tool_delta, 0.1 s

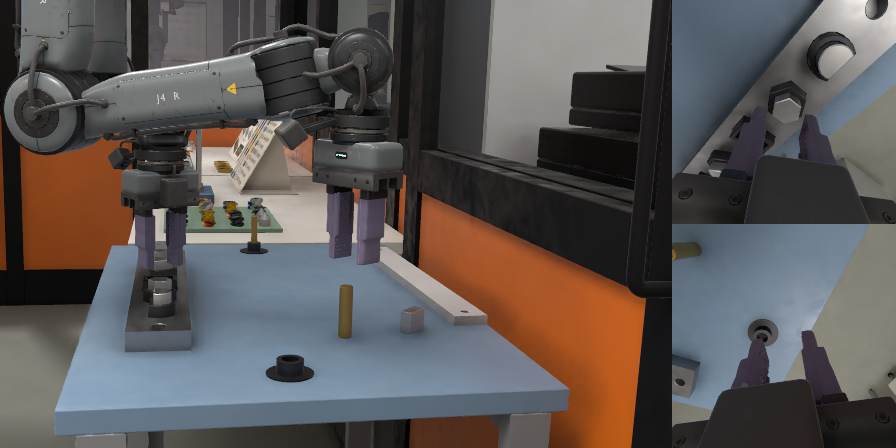R 27 185 910, 0 100 0, 69 0 -72, 34. L -236 248 1120, 0 100 0, -75 0 -66, 34. Base. Camera 333, 1 17 99, 100 -3 0

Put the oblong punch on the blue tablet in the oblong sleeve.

R550481511500500494501 L482477477500500497500 B500500500
